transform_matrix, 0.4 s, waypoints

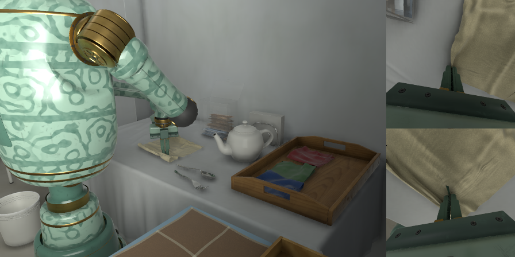R 423 20 13, 2 3 -100, 78 -63 0, 5. L 575 159 24, 28 -9 -96, -96 -1 -28, 2. Base. Camera -332 -884 495, 68 66 -31, 69 -72 -5
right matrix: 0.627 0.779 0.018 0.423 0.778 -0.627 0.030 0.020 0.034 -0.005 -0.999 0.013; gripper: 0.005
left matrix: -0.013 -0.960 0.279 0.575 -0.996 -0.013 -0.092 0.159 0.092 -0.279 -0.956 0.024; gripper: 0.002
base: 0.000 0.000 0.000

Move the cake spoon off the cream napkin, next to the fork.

right matrix: 0.627 0.779 0.016 0.422 0.778 -0.627 0.031 0.018 0.034 -0.007 -0.999 0.018; gripper: 0.004
left matrix: -0.013 -0.960 0.280 0.576 -0.996 -0.013 -0.092 0.159 0.092 -0.280 -0.956 0.024; gripper: 0.003
